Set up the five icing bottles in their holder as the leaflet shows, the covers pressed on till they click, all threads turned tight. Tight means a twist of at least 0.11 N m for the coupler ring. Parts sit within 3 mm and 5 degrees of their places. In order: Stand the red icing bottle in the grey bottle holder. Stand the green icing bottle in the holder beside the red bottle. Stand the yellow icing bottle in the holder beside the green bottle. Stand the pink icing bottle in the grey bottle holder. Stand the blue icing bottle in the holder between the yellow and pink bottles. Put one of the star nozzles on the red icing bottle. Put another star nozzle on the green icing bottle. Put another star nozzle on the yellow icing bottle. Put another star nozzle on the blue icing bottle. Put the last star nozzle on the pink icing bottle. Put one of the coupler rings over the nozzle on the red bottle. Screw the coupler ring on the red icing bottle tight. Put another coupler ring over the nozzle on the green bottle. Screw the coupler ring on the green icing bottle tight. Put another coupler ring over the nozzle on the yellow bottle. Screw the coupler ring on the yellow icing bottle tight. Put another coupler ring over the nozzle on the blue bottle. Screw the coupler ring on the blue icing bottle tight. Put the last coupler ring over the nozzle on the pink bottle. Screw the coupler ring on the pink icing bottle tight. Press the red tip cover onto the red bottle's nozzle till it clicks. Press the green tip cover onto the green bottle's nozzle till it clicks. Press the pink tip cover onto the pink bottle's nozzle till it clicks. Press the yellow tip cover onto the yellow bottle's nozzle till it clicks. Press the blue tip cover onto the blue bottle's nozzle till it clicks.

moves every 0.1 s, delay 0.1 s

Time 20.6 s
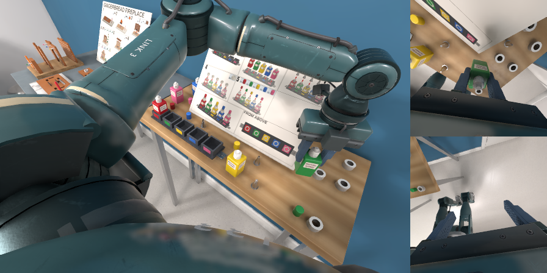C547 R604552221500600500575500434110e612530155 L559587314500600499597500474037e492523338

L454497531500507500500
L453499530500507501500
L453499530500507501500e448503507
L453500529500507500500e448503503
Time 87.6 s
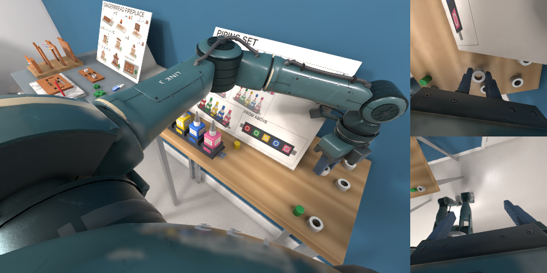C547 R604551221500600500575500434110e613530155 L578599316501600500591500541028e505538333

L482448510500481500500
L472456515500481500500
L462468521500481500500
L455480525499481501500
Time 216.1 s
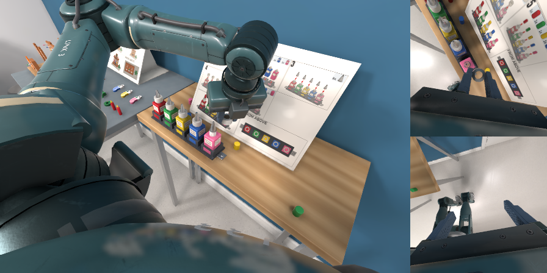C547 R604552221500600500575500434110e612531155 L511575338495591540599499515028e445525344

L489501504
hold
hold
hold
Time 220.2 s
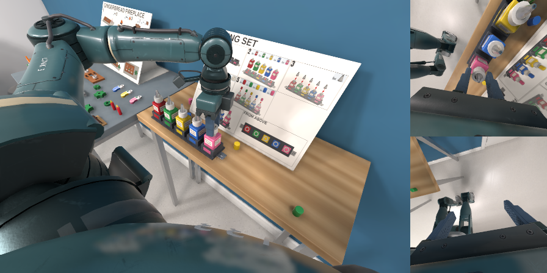C547 R604552221501600500575500434110e612531155 L505588339500600499544501590029e430533341

L500501500500558499500
L500501500500560499500
L500501500500561499496
L501501500500561499500e501499500
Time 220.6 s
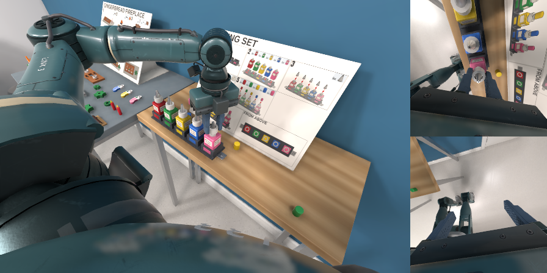C547 R604552221501600500575500434110e612531155 L505588339500600499595500531028e430533341

L501501500500560499500
L501501500500560499500
L501501500500560499500
L501501499500561498500
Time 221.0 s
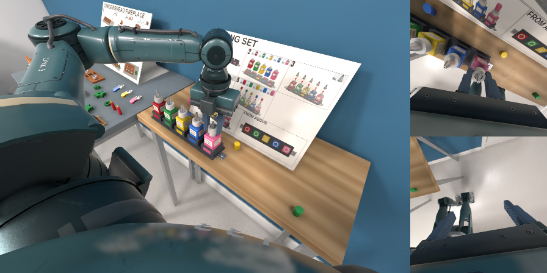C547 R604552221501600500575500434110e612531155 L505588339500600499585500447028e430533341

L500501499499561498500e499500499
L500501499499560499500
L500501500499560499500
L500501500500560499500
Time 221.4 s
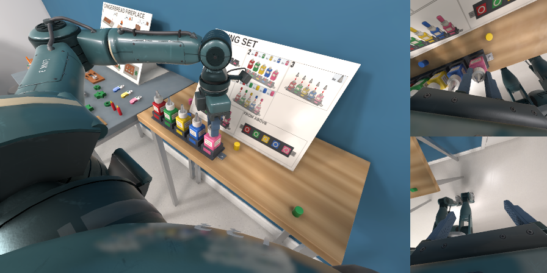C547 R604553221501600500575500434110e612531154 L505588339501600499514499401028e430534341

L501501500500560499500e501500500
L501501500500561499500
L501501500499561499500
L500501500500560499500
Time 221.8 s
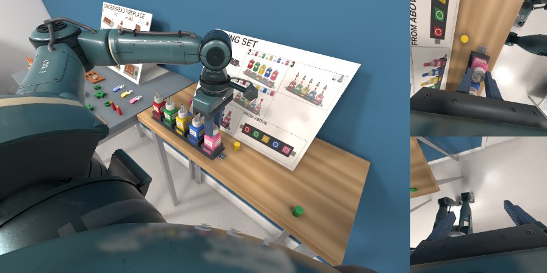C547 R604553221500600500575500434110e612531155 L505588339501600499433500426028e430535341

L500501500500560499500e501500500
L500501500500560499500
L500501500500560499500
L500501500500560499500e501500500
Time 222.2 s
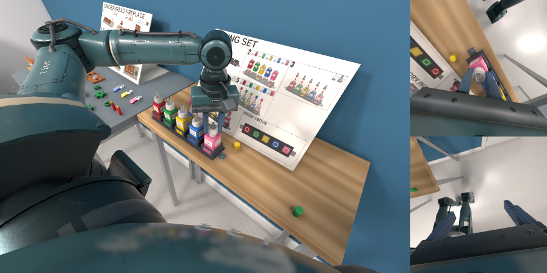C547 R604552221501600500575500434110e612531155 L505588339500600498400500503028e430535341

L500501500500561499500
L500501500500560499500
L500501500500560499500
L500501500500556499500e500498499
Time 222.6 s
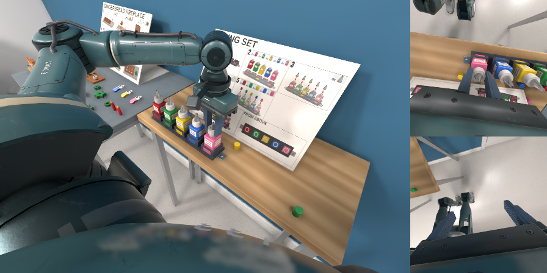C547 R604553221501600500575500434110e612531155 L505589339500600499438501578028e430536341

L500501500500537499500
hold
hold
hold
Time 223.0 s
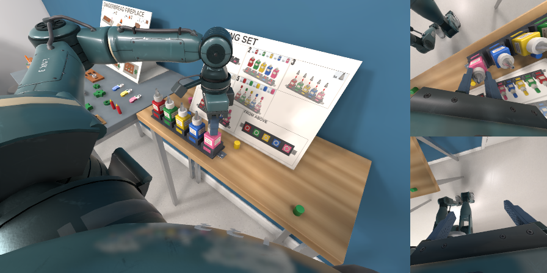C547 R604551221500600500575500434110e613530155 L505587339500600499487501599028e430534341

L501501500499477500512
L501501500499454500500
L501501500500442500500
L500499500501441500500e498496499
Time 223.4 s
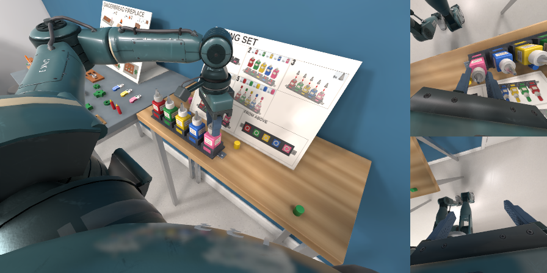C547 R604551221501600500575500434110e613530155 L505588339500600499458501591037e430534341

L500499500500442500500
L500500500500443500500
L500501500500442501500
L500500500500441501500
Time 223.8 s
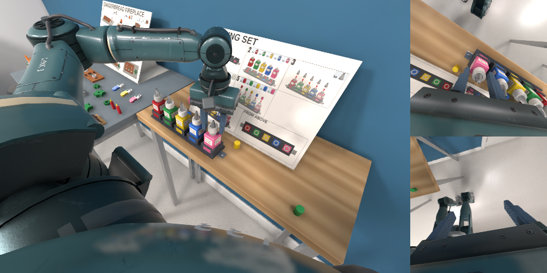C547 R604551221500600500575500434110e613530155 L505587339501600499404501529040e430533341

L500499500500442500500e501498500
L500500500500442500500
L500501500500442500500
L500501500500442501500e501497500
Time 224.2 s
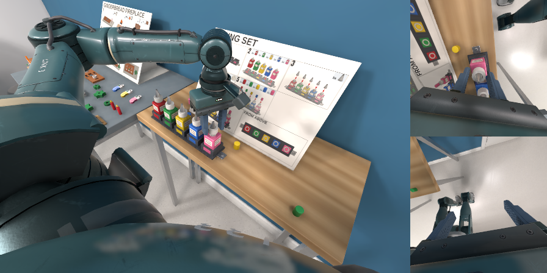C547 R604552221501600500575500434110e612530155 L505588339501600500415501448040e430534341

L500499501500442501500
L500499501500442500500
L499500500500442500500
L499500499500442500500
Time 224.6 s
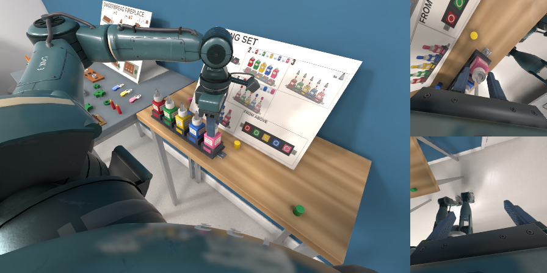C547 R604551221500600500575500434110e613530155 L505587339500600500482500402040e430533341

L500500500500442501500e500496500
L500500500500442501500
L501500500500442500500
L500500500500442500500
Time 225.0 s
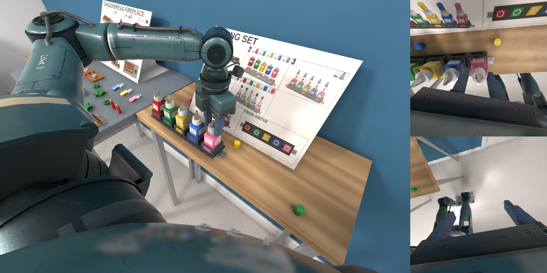C547 R604551221500600500575500434110e613530155 L505587339500600500561500421040e430531341

L500500500500442500500
L500500500500442500500e501498500
L500500500500442500500
L500500500500442500500
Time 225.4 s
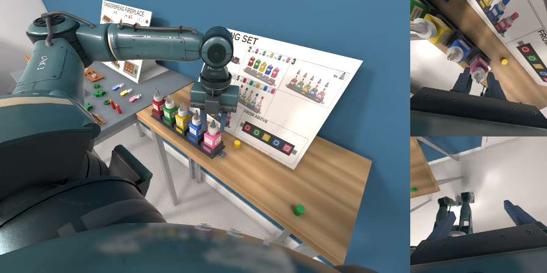C547 R604551221501600500575500434110e613530155 L505587339500600500600500492040e430532341

L500501500500442501500e500497500
L500500500500442501500
L500499500500442500500
L500500500500446500500
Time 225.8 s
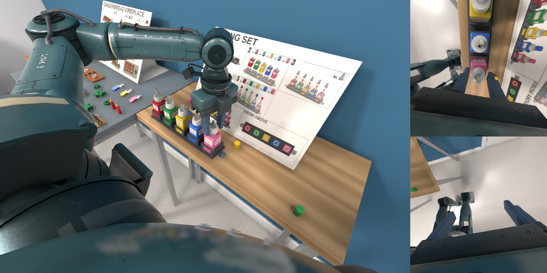C547 R604551221500600500575500434110e613530155 L505587339499600499572501569040e430531341

L500500500500465500500
L500500500
hold
hold
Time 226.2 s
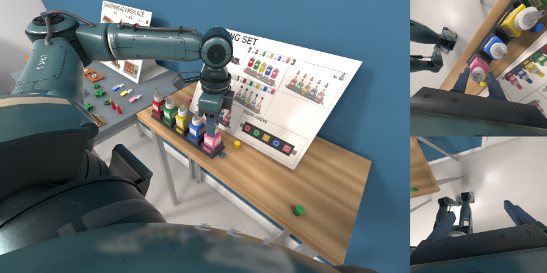C547 R604551221500600500575500434110e613530155 L505587339500600499528501596040e430532341

L500500500500512500485
L500500500500526500500
L500500500500542499500e499498499
L500500500500553499500
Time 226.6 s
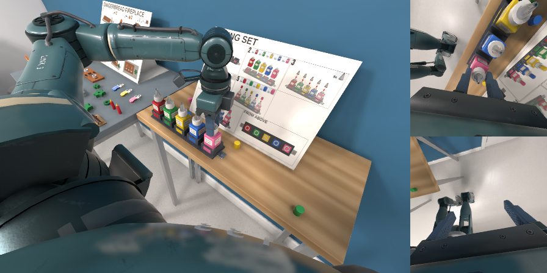C547 R604551221501600500575500434110e613530155 L505587339500600499545501589029e430532341

L500500500500559499500
L501501500500560499496
L501501500500560499500e499499500
L500501500500560499500
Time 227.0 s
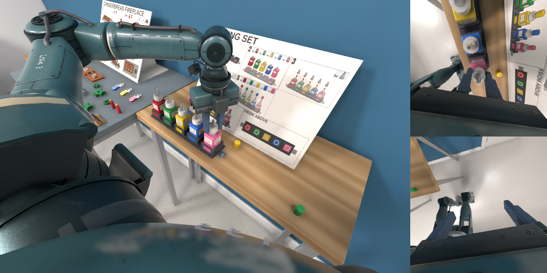C547 R604550221500600500575500434110e613530155 L505587339500600499596500529028e430532341

L500501500500560499500
L500501500499560499500
L501501500499560499500
L501501499499560499500e499498500
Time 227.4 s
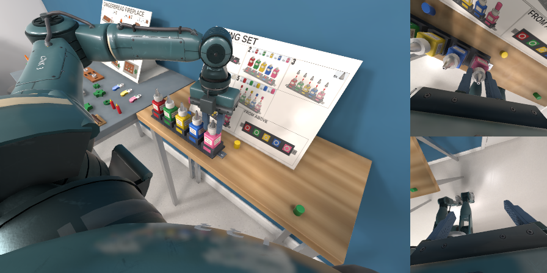C547 R604551221501600500575500434110e613530155 L505587339500600499584499446028e430532341

L501501499500560499500
L500500499500560499500
L500500500499560499500
L500500500499560499500
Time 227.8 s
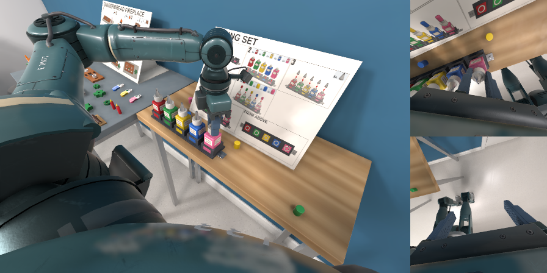C547 R604551221501600500575500434110e613530155 L505588339500600499514499401028e430532341

L500501500499560499500e500500500
L500501499500560499500
L500501499500560499500
L500501500499561499500
